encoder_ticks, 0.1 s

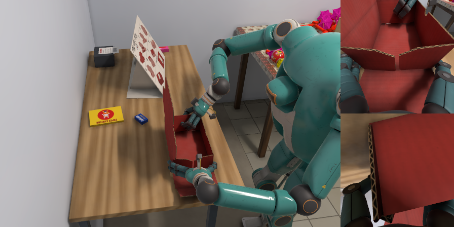R joints 56 51 -64 123 17 -76 1, 493 -120 36, 69 11 -72, 3 98 18, 18, tips 0 -23 128, 12 13 127, -12 11 128. L joints 36 26 -7 80 90 -82 9, 489 94 24, 2 -90 -44, -100 2 -9, 126, tips 0 85 138, 12 -87 137, -12 -84 141. Torso joints 466. Base. Camera 674 890 915, -10 -78 -62, -99 13 0
2685,2628,1316,3445,2240,1181,2060,18,0,-23,128,12,13,127,-12,11,128,2455,2343,1963,2956,3067,1117,2153,126,0,85,138,12,-87,137,-12,-84,141,466,0,0,2048

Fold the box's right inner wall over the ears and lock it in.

2685,2623,1313,3435,2237,1183,2056,15,0,-21,127,12,14,127,-12,10,127,2456,2342,1962,2953,3067,1115,2149,126,0,67,146,12,-74,144,-12,-66,148,466,0,0,2048
